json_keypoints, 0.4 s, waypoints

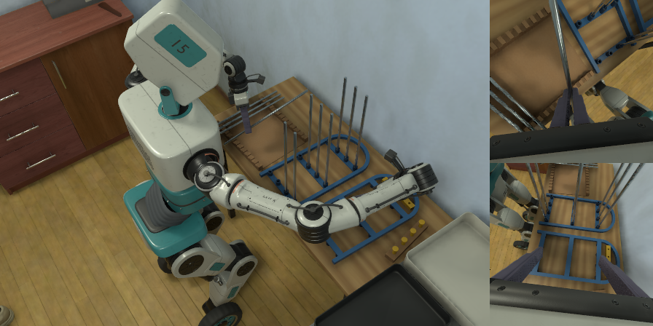R 476 -444 958, 2 54 -84, 100 -4 -1, 128. L 355 95 840, -6 -30 -95, -43 -85 29, 8. Base. Camera -246 -1008 2189, 29 56 -78, 84 -54 -8
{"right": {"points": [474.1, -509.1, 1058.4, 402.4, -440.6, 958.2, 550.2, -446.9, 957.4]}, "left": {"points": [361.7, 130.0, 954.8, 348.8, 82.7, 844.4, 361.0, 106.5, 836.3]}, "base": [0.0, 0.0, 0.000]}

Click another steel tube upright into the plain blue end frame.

{"right": {"points": [474.2, -509.1, 1058.3, 402.5, -440.6, 958.1, 550.3, -446.9, 957.3]}, "left": {"points": [343.1, 91.9, 964.0, 345.7, 22.7, 865.5, 359.8, 35.3, 859.0]}}
